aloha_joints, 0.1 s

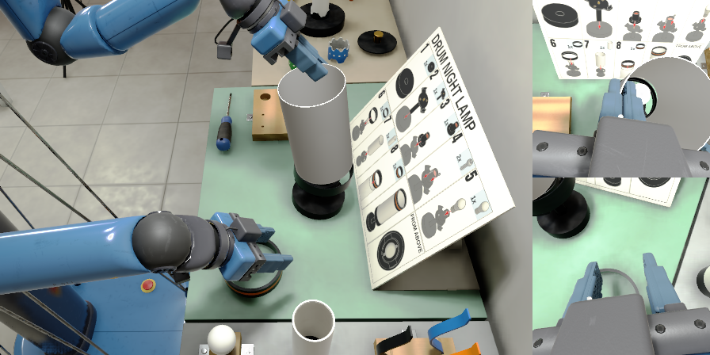R joints -10 -9 96 19 -45 -28, 506 -89 918, 62 34 -71, 49 -87 1, 50. L joints -6 4 115 2 -75 -3, 586 149 1095, 68 -12 -72, -17 -99 0, 5. Torso joints 832. Base. Camera 525 -444 1554, -4 62 -78, 100 1 -5
[-0.113, 0.068, 2.000, 0.042, -1.307, -0.053, 0.06, -0.172, -0.160, 1.669, 0.332, -0.780, -0.486, 0.53, 0.832, 0.000, 0.000, 0.000]

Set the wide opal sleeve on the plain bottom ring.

[-0.114, 0.046, 1.999, 0.038, -1.271, -0.051, 0.00, -0.173, -0.161, 1.670, 0.331, -0.780, -0.485, 0.53, 0.832, 0.000, 0.000, 0.000]
